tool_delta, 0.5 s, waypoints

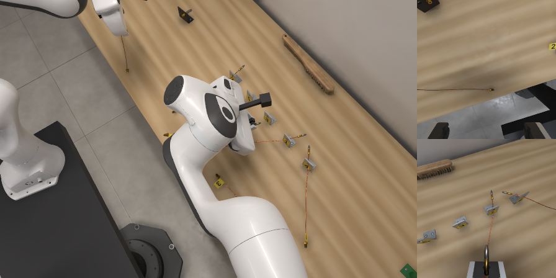R 51 799 393, 62 78 9, 15 -1 -99, 5. L -325 743 729, 9 100 -1, 25 -3 -97, 80. Camera 954, -7 91 40, 100 8 0

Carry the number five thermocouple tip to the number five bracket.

R483379509527504469495 L500500500
